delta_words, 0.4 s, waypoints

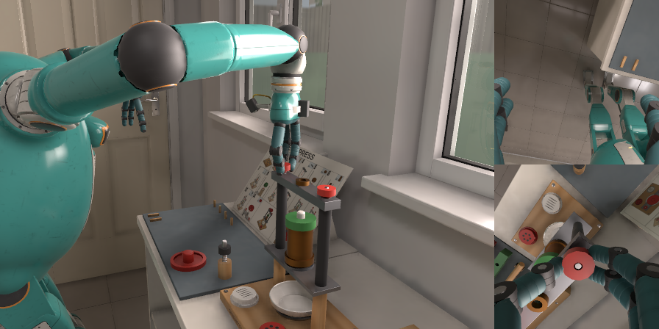R 75 218 791, 0 100 -1, 40 1 92, 20, tips 0 -19 145, 12 20 147, -12 17 146. L -374 234 1345, 0 100 0, 57 0 -82, 126, tips 0 75 145, 12 -74 147, -12 -74 147. Base. Camera 521, 0 27 96, 100 -1 0

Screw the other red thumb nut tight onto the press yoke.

R up 1 near 1 ccw 6 open 1t500498500i500502500m500502500 L right 0 B500500500
